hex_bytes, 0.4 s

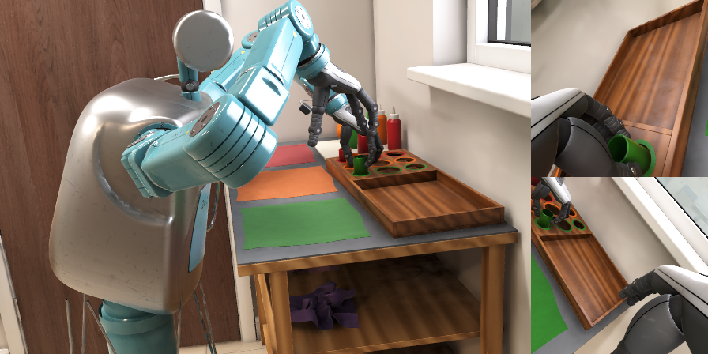R 115 224 1010, 0 100 0, 88 0 47, 96, tips 15 -12 123, 21 106 124, 4 106 125. L 200 374 1364, 1 100 0, -88 0 47, 26, tips 15 -25 124, 22 -66 125, 4 -66 125. Base. Camera 442, -2 28 96, 100 9 0

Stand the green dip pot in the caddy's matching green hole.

800800800800800800000800800800800800800800800800801801887800800800E0A800800800800800800800800800800800800
